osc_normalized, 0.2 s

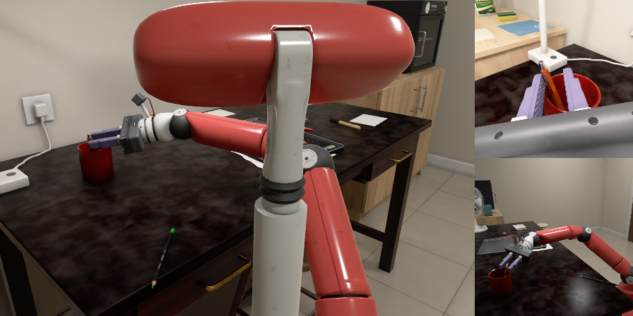R 531 536 117, -6 98 -17, 97 10 24, 26. Camera -387 211 435, 93 -3 -37, -3 -100 1

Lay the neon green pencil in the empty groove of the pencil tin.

[-0.011, -0.067, 0.068, 0.000, 0.000, 0.000, 0.52]
